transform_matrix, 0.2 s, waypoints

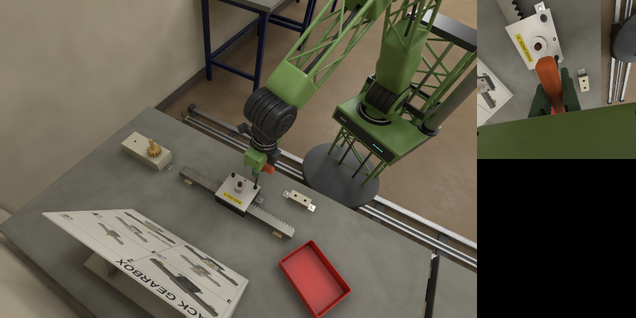R 811 71 138, 0 -1 -100, -93 -38 0, 17. Base. Camera 1104 368 763, -35 -48 -81, -84 55 4
matrix: 0.377 -0.926 0.002 0.811 -0.926 -0.377 -0.006 0.071 0.006 0.001 -1.000 0.138; gripper: 0.017
base: 0.000 0.000 0.000

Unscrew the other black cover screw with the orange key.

matrix: 0.038 -0.999 -0.001 0.811 -0.999 -0.038 -0.006 0.071 0.006 0.001 -1.000 0.138; gripper: 0.000
